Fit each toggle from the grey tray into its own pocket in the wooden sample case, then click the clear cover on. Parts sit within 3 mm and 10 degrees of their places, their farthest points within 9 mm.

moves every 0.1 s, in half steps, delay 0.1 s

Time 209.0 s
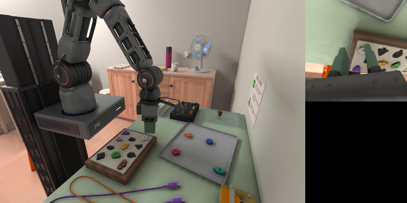C523 R501578372498600499496499400035e451462392

R615502518500498497500
R612506517500498497500
R605510518
R587518515500500497500
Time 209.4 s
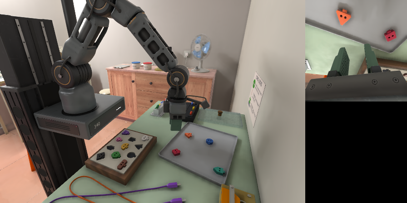C523 R525579376499600499497499400035e464470393

R566522509
R538522504500498497500
R517518501
hold
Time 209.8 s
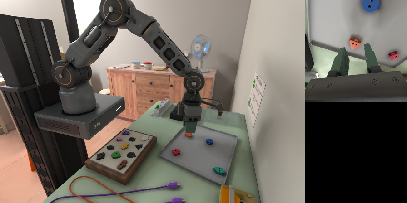C523 R536583378500600499498499400035e473479394

hold
R500500500
hold
R500502500
R500510500
R500518500
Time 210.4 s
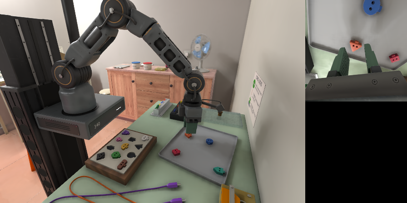C523 R537584378500600499498499400035e474479393

R500526500
R500528500
R500522500
R500514500
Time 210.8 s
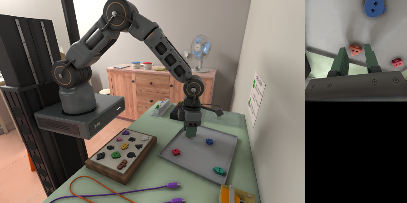C523 R537589378500600500498500400035e476482393

hold
R499504498
R499500498500502500465
R500500500
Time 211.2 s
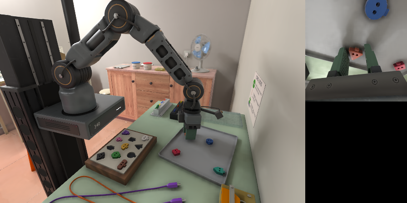C523 R537591378500600499498499400035e477483393

hold
hold
hold
hold
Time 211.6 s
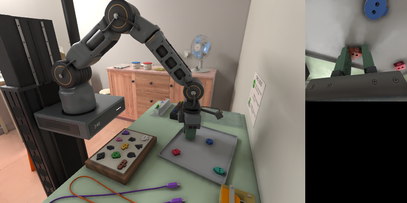C523 R537591378500600499497499400024e477483393

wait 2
R497490500
R492480497
R473466486500498500500
R451458476500496500500
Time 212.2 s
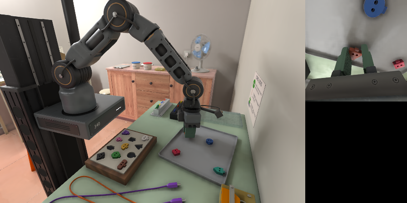C523 R536589378500600499497499400024e476482393

R426458466500494500500
R408464457500494500500
R399478452500494500500
R395490451498492501500
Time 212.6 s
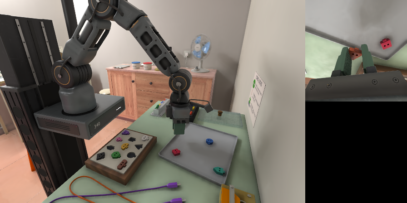C523 R522581371501600499501499400024e465471391

R393498452500492503500
R397500454501492502500
R410502459500494500500
R426504466498494501500
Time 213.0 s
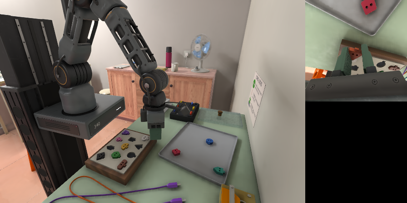C523 R500580361501600500507500400024e453464387

R451510476
R476514487
R490516495
R499512498
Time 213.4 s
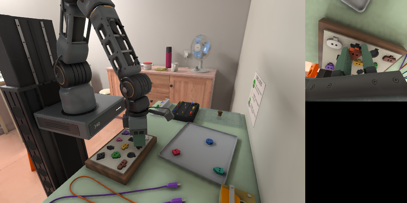C523 R488581355500600499510499400024e448463384

R500506500
hold
hold
R500504500
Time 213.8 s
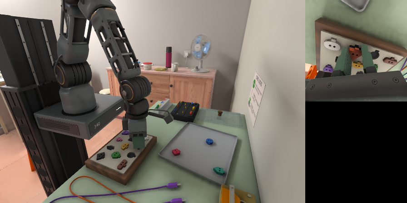C523 R488583355500600499510499400024e449464384

R500508500
R500510500
R502508499
R502508499
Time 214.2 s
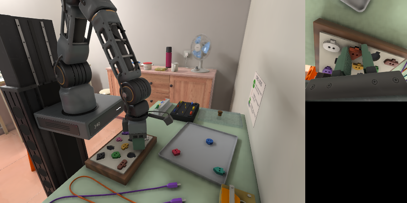C523 R488585355500600499510499400024e450464383

R500506500
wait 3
R500500500500500500510
R500500500500500500506
hold
